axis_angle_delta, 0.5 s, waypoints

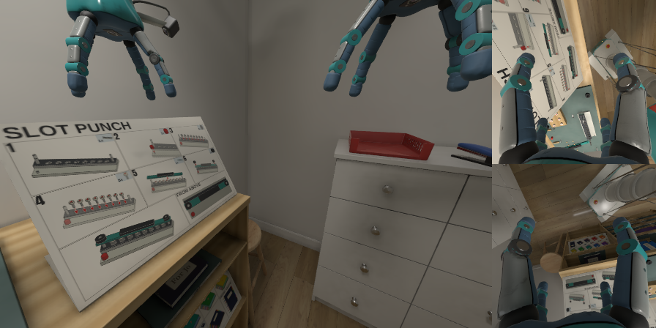R 383 -165 317, 0 0 -100, -1 100 0, 126, tips 0 -73 123, 72 0 123, 0 72 123, -72 0 123. L 445 200 315, 0 0 -100, 0 -100 0, 126, tips 0 73 123, 73 0 123, 0 -73 123, -73 0 123. Base. Head 1 18. Camera 169 3 284, 95 2 -31, 2 -100 0

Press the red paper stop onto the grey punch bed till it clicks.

right position: 0.0 -0.2 0.0; rotation: 0.78 -0.47 -0.43 0.2; middle: 0.0 0.0 0.0
left position: 0.0 -0.1 0.1; rotation: 0.64 -0.23 -0.73 0.2
base: -0.7 -1.3 15.3
